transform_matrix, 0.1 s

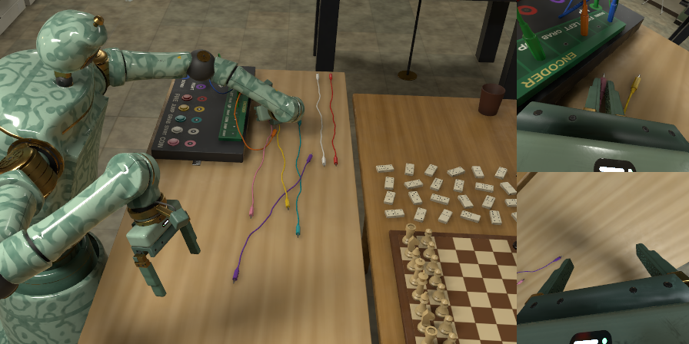R 489 -444 993, 32 -13 -94, -38 -92 -1, 110. L 589 487 775, -43 76 -50, 87 49 1, 10. Base. Camera 693 -1248 1840, -5 80 -60, 100 7 1
right matrix: 0.865 -0.384 0.322 0.489 -0.363 -0.923 -0.125 -0.444 0.346 -0.008 -0.938 0.993; gripper: 0.110
left matrix: -0.252 0.869 -0.425 0.589 0.430 0.494 0.755 0.487 0.867 0.008 -0.499 0.775; gripper: 0.010
base: 0.000 0.000 0.000

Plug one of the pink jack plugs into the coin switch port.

right matrix: 0.866 -0.384 0.322 0.489 -0.363 -0.923 -0.126 -0.444 0.345 -0.008 -0.938 0.993
left matrix: -0.253 0.870 -0.424 0.589 0.431 0.493 0.756 0.487 0.866 0.008 -0.499 0.774; gripper: 0.000
